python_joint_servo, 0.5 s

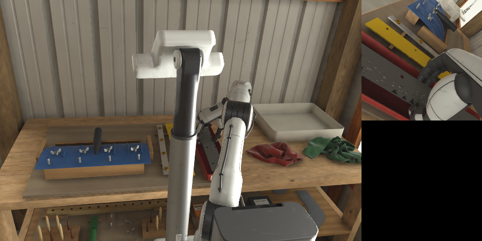R joints 22 47 57 0 109 -153, 692 -130 63, 4 1 -100, 1 100 1, 57, tips 22 30 176, 33 108 178, 9 108 178, -14 61 80, -31 60 72. Torso joints 433. Base. Camera -583 269 861, 87 -18 -47, -17 -98 6
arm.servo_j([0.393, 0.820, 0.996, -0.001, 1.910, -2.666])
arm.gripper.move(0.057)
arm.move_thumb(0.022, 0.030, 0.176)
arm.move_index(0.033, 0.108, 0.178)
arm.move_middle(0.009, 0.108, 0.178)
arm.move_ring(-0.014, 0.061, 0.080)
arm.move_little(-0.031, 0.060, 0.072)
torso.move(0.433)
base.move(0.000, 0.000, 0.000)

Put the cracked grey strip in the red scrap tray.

arm.servo_j([0.402, 0.781, 1.098, 0.078, 1.792, -2.686])
arm.gripper.move(0.054)
arm.move_thumb(0.022, 0.029, 0.176)
arm.move_index(0.033, 0.109, 0.178)
arm.move_middle(0.009, 0.109, 0.178)
arm.move_ring(-0.014, 0.061, 0.079)
